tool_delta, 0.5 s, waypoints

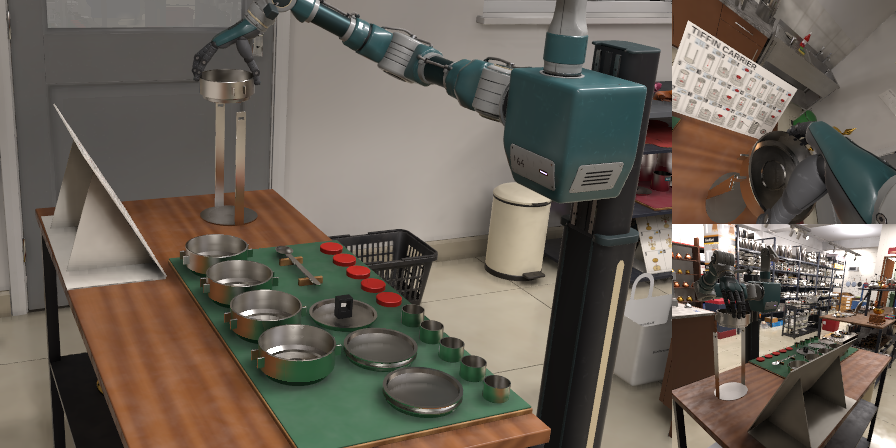R -222 403 2013, -4 100 1, -100 -4 -9, 96, tips 16 -19 119, 21 114 120, 4 114 122, -13 111 120, -28 104 102. Base. Camera 737, 2 34 94, 100 -5 0

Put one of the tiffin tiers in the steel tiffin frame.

R477505520499499505500t495519504i498481506m501489502r501492502l500500500 B500500500
